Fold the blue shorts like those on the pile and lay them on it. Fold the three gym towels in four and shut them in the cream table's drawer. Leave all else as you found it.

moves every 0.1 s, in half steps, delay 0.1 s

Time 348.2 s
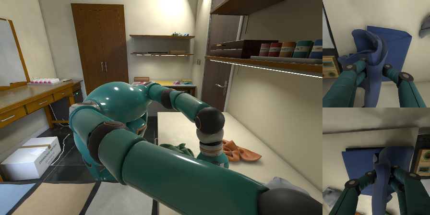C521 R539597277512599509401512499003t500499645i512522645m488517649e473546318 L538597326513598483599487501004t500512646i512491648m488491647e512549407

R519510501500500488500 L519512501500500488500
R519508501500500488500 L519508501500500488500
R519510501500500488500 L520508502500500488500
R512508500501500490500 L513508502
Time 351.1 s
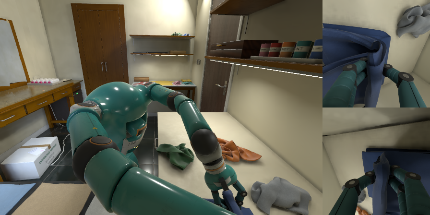C521 R556607278544589509411545499003t500499645i512521645m488517649e466553312 L555608326544588483589455501004t500512646i512492648m488491647e519553410

R514512501499500491500 L513512499499500491500
R514512501500500493500 L516512500499500491500
R513514499500500493500 L516514500500500493500
R516514500499500491500 L516514500502500492500
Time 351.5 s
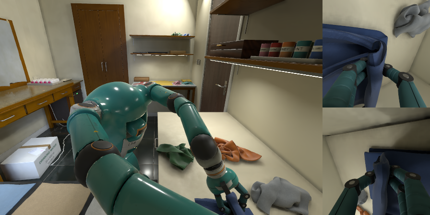C521 R559611278550586509414550499003t500499645i512521645m488517649e467556312 L559611326550585483586449501004t500512646i512492648m488491647e519555409

R516512500501500490500t500527481 L514514501501500490500
R516512500501500490500 L514512501499500491500
R517514502498500489500i500485495 L517512502498500489500
R519516501500500488500 L516516500500500488500
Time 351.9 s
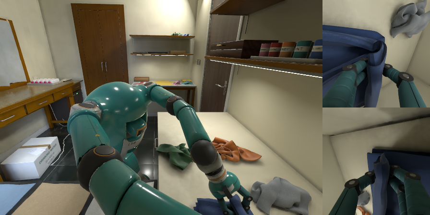C521 R563613278556582510417556499003t500499645i512521645m488517649e468559313 L562614326556581484583444501004t500512646i512492648m488491647e518558409

R516516500500500488500 L519516501500500488500m500513495
R519516501499500487500 L519516501500500488500
R518516499499500487500 L519516501501500486500t500483492
R516516500500500488500 L516516500500500488500
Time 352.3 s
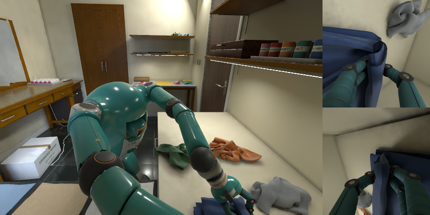C521 R567616278562578509422563499003t500499645i512521645m488517649e467563312 L566617326562577484578437501004t500512647i512492648m488491647e517561409

R512510500500500493500 L512508500500500493500
hold
hold
hold
